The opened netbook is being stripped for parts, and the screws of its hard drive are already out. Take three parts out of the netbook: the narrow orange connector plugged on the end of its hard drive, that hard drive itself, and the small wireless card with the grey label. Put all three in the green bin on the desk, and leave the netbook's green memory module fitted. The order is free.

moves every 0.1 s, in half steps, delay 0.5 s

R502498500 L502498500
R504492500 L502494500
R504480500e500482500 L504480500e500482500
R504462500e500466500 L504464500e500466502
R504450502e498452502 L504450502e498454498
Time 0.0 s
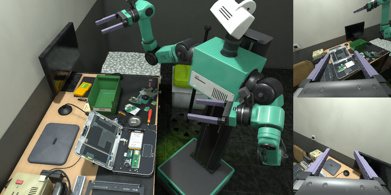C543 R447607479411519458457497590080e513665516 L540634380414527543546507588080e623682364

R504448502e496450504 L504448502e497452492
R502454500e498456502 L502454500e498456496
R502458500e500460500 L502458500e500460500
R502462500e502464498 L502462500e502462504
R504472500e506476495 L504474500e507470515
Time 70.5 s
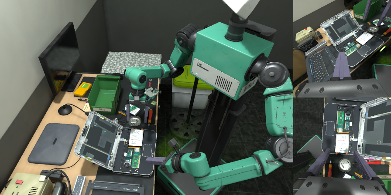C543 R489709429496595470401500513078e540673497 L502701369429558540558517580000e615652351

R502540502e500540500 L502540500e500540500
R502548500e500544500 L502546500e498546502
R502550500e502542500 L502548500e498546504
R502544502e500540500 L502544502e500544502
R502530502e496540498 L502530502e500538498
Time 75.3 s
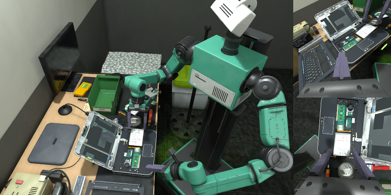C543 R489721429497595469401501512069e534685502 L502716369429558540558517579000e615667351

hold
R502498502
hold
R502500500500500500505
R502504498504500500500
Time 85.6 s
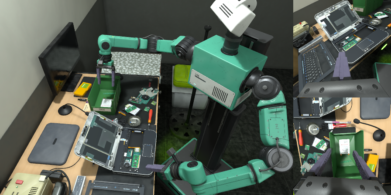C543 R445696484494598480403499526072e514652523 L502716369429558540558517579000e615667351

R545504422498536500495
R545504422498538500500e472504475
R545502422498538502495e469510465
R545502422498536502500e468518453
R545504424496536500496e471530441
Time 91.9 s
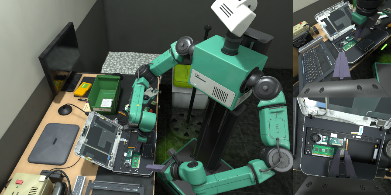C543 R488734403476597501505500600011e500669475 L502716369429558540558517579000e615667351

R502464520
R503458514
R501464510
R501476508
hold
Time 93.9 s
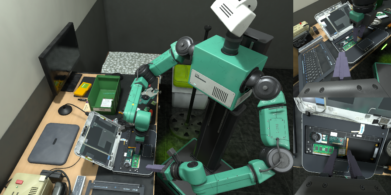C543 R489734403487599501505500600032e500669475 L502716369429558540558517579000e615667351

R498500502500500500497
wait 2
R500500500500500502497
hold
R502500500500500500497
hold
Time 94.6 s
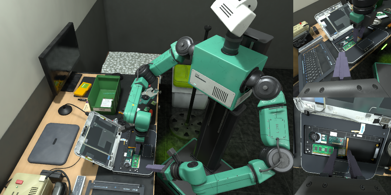C543 R489735403487599501505500600032e500669475 L502716369429558540558517579000e615667351

R502500500500500500497
hold
hold
hold
hold
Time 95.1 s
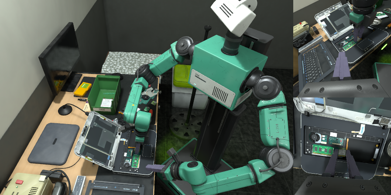C543 R489735403486599501505500600025e500669475 L502716369429558540558517579000e615667351

hold
hold
hold
hold
R502500502
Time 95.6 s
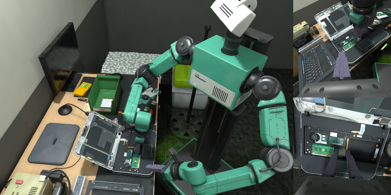C543 R489735403486599501505500600025e500669475 L502716369429558540558517579000e615667351

R502496504
R501494508
R503490516
R504486522
R504474522
R502460518
R501460514
R501468510
R501482506
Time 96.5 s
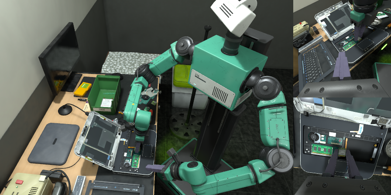C543 R489734405486599501505500600025e500668477 L502716369429558540558517579000e615667351

hold
hold
R497482512500500502500
R492462523500500504500
R485440539501502506500
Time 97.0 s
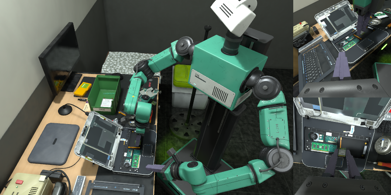C543 R489726409486599501505500600025e498666481 L502716369429558540558517579000e615667351

R479426552501504508500
R471420562501504508500
R464424569501502508500
R453436576501502506500
R447448582502502504500
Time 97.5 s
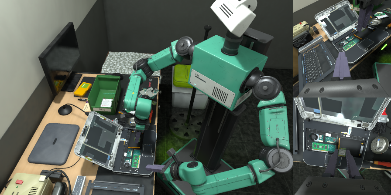C543 R489721412485599501505500600025e497664484 L502716369429558540558517579000e615667351

R441464583502502504500
R434478585
R432490584
R430494584
R430496584
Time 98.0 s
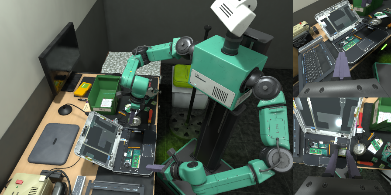C543 R478701430477597502508500600025e496649503 L502716369429558540558517579000e615667351

R431496582
R433496582
R432498584
R432500584
R435506579
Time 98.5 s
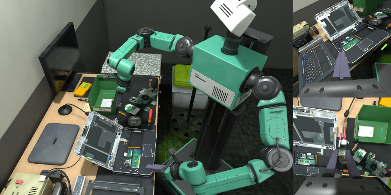C543 R462697450476597502508500600025e502635516 L502716369429558540558517579000e615667351

R448538562
R468574541
R486596519
R498604504
R504602496
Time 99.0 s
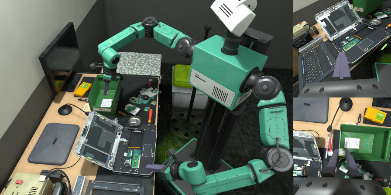C543 R443697473476597502509500600025e507624522 L502716369429558540558517579000e615667351

R506594497
R506574497
R506552499
R504532498
R504520498
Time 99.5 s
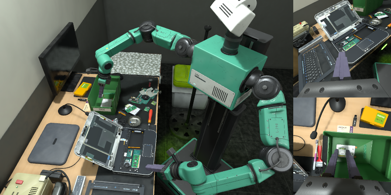C543 R434719483477597502509500600025e503635519 L502716369429558540558517579000e615667351

R504510498
hold
hold
R502498500500500500511
hold
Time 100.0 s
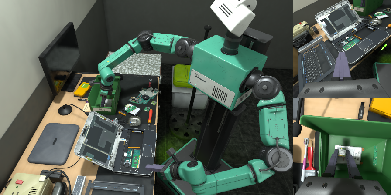C543 R434734483476597502509500600025e502642516 L502716369429558540558517579000e615667351

hold
hold
hold
hold
R502488500
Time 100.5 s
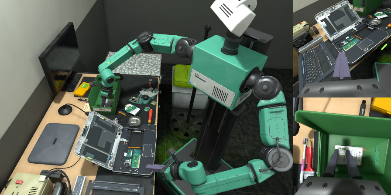C543 R434736482476597502508500600027e502643515 L502716369429558540558517579000e615667351

R502474500
R502454500
R504436500
R502416500
R502402498
R502394498
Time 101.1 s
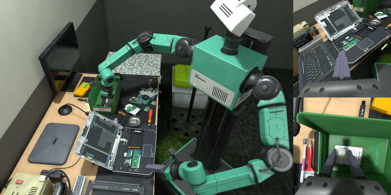C543 R434733482476597502509500600036e502641516 L502716369429558540558517579000e615667351

R504392498
R516406481496500498497
R534434451488500497500
R551464426482498496500
R560488413480498494497
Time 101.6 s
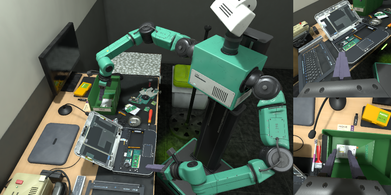C543 R434711482476597502509500600036e505629520 L502716369429558540558517579000e615667351

R562502407478498494500
R563506405478498494497
R563506405478498494500
R565506405478500494497
R564504405478500494500
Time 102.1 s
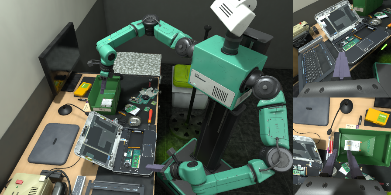C543 R442696471478597494508508599031e507622522 L502716369429558540558517579000e615667351

R564504407478498494497
R562506407478498494500
R562512407478498494497
R558522411478498494500
R555538417478498494497
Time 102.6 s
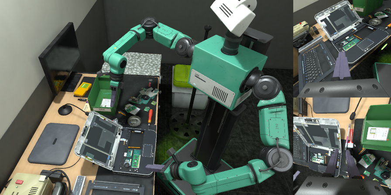C543 R458698445483595475508527596025e506625521 L502716369429558540558517579000e615667351

R551556424480498494500e488554471
R544570436480498496497
R533578447484500497500
R526582460486500497497
R519570472490500499500
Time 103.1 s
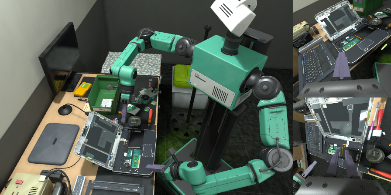C543 R476704419489589455509546588016e501641514 L502716369429558540558517580000e615667351

R514552483492500499497
R509532493
R504512498498500500497
hold
hold
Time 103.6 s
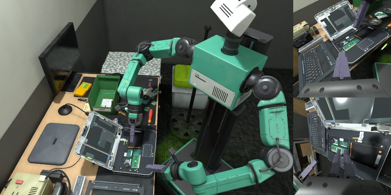C543 R484722405493582444510557582009e500653508 L502716369429558540558517580000e615667351

hold
hold
R502514502
R504528504
R504528504
R502518502
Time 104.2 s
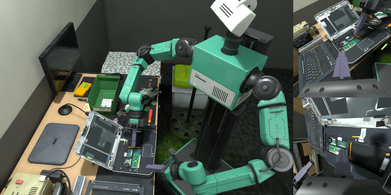C543 R485728403493581442510559580000e502657506 L502716369429558540558517579000e615667351

R502512502
R501508506
R501504508
R501504510
R503504514
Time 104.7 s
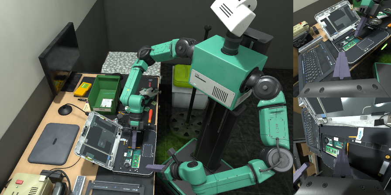C543 R485733404493581442510559580000e502659505 L502716369429558540558517579000e615667351

R503502514
R505500516
R503500516
R503498514
R503496510
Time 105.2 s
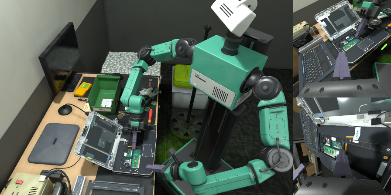C543 R485735405493581441510559580000e503659506 L502716369429558540558517580000e615667351

R502490504504500500500
R502486498506500503510
R502488498514502505507
R504492502521504508508
R501492506529504513500
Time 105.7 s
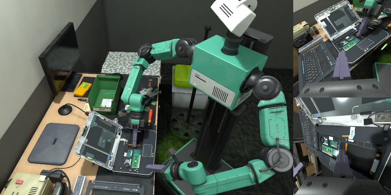C543 R486734409493581442510559580000e503657508 L502716369429558540558517579000e615667351

R501494508533506513506
R501492508535506513500
R503492508535506515504
R503490508535506515500
R503490508535506513503
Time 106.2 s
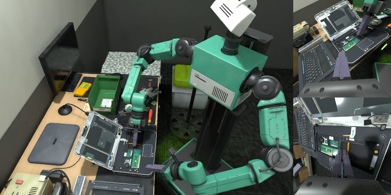C543 R486732409488587452509549587005e502657507 L502716369429558540558517579000e615667351

R501490508535506513500
R503492508531506513500
R503492506523504510500
R503494506516502505500
R502496504508502503500
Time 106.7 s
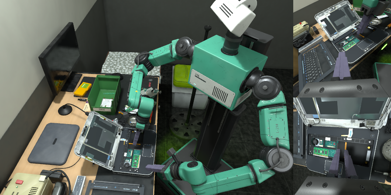C543 R486730411475595482509521597017e499662495 L502716369429558540558517580000e615667351

hold
hold
hold
hold
R498514502500496500503
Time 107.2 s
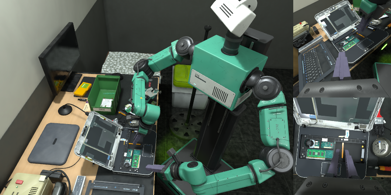C543 R486729412466594504512500599017e498665482 L502716369429558540558517579000e615667351

R496526504500492500500
R496526504
R500520504500498500500
R502514502
R502512500
hold
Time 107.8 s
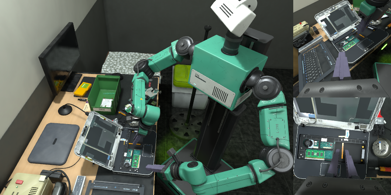C543 R486731412466594504511500599017e498666482 L502716369429558540558517580000e615667351

hold
hold
R502500502500500500496
hold
R502500502500500500496
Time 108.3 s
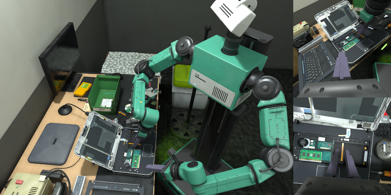C543 R485736413466594503509500600020e499667482 L502716369429558540558517579000e615667351

R500500502500500500496
hold
R500500502500500500497
hold
R500500502500500500497
hold
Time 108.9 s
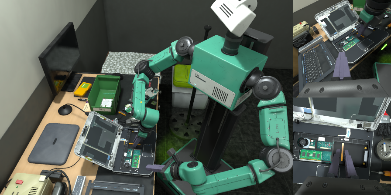C543 R486736413466594503509500600012e499667482 L502716369429558540558517579000e615667351

hold
hold
hold
hold
hold
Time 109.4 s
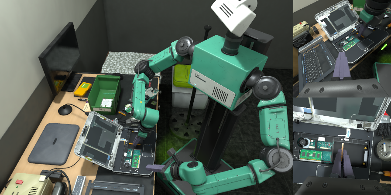C543 R485736413466594503509500600004e499667482 L502716369429558540558517579000e615667351

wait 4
R500496502
R500492502
R502484500
R502480500
R502476502
R502470504
R502466504
R502470504
R502480504
R502490502
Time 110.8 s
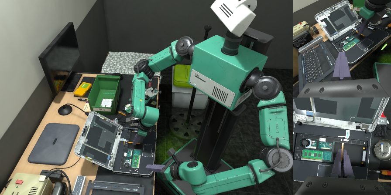C543 R485732413466594503509500600004e498666483 L502716369429558540558517579000e615667351

hold
hold
R499482508500500498500
R496462518500500496500
R493440532499500494500
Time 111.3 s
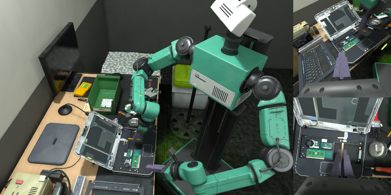C543 R485726414466594503509500600004e497664484 L502716369429558540558517579000e615667351

R490426541499500492500
R484420551501500492500
R477420558501500492500
R466432569501500492500
R457446579501500494500
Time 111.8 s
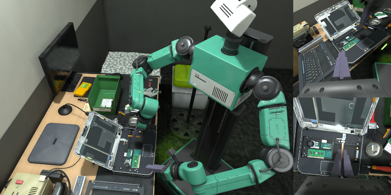C543 R485719417468595502509500600004e496660488 L502716369429558540558517579000e615667351

R450464584500500496500
R446478586
R442488585
R440494585
R440496585
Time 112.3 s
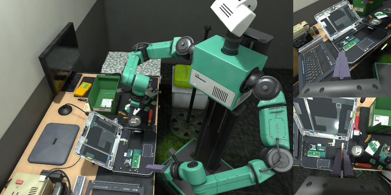C543 R477700433475597502509500600004e496646504 L502716369429558540558517579000e615667351

R440496587
R442496587
R442498585
R442496585
R440496585e513492509
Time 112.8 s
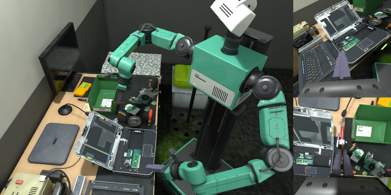C543 R463697454476597502508500600004e503632518 L502716369429558540558517579000e615667351

R442502585
R447514580
R463546557
R479580530
R493598511
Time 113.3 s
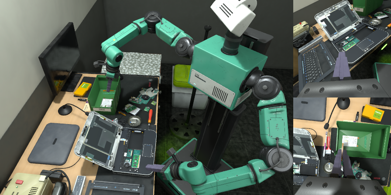C543 R446697477476597502509500600004e510619524 L502716369429558540558517579000e615667351

R502602502
R504596498
R504586498
R504566498
R504544498
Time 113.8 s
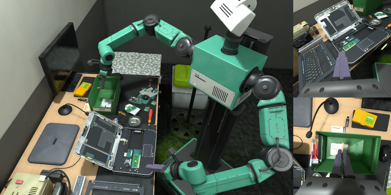C543 R435709493476597502509500600004e509623524 L502716369429558540558517579000e615667351

R504530498
R504520498
hold
R502500500
hold
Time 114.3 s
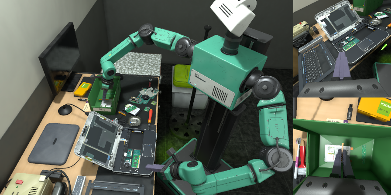C543 R435732493476597502508500600004e504635519 L502716369429558540558517579000e615667351

hold
hold
hold
R502496498
hold
hold
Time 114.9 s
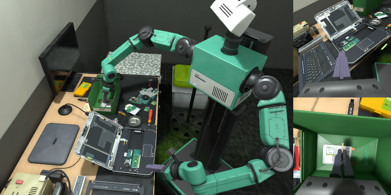C543 R435735492476597502508500600004e503637518 L502716369429558540558517579000e615667351

hold
R504498498500500500521 L502498500500500500540
L502498500500500500540
L502498500500500500540
L504498500500500500540
L504498500500500500540
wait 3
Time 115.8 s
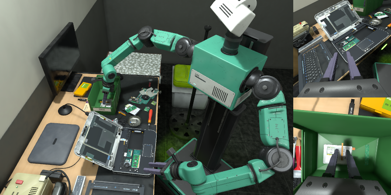C543 R435735492476597502509500600025e503637518 L502716369429558540558517579040e615667351

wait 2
R502488500
R502474500
R502454500
R502438500
R502422500
R502408500
R504400500
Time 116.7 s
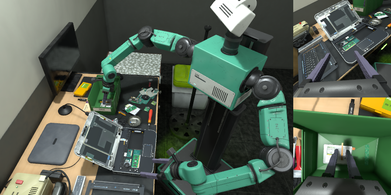C543 R435734492476597502508500600025e504635519 L502716369429558540558517580080e615667351

R504396500
R508398497500498502509
R517400489499496508500e529460515
R530414479501494516530e542454520
R547436468502490524500e553448519
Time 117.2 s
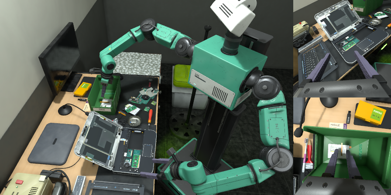C543 R435717492476597502508500600025e507627522 L502716369429558540558517579080e615667350

R555454463502486528517
R553464463500486528500
R545472468498490522508
R532480477499492516500
R519488486499496510500 L500500500
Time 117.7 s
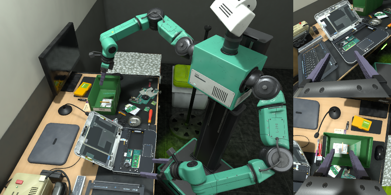C543 R438691490469595501506500600055e515614527 L502716369429558540558517579080e615667351

R509494493500498504500
hold
hold
hold
hold
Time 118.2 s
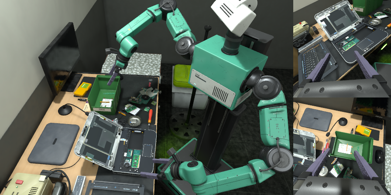C543 R450682481448586498495500600080e529603529 L502716369429558540558517579080e615667351

R504498502
L502498498
R502498502
hold
hold
hold
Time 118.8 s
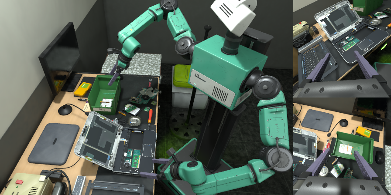C543 R451682480447585497495500600080e530603529 L502716369429558540558517580080e615667351

hold
hold
hold
hold
hold
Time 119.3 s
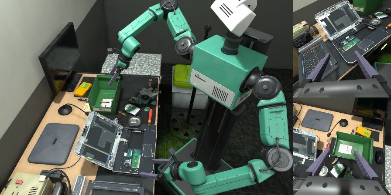C543 R451682481447585497495500600080e530603530 L502716369429558540558517580080e615667351

hold
hold
hold
hold
hold
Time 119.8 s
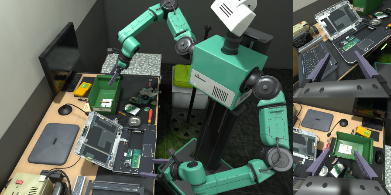C543 R451682481447585497495500600080e530603530 L502716369429558540558517580080e615667351

done
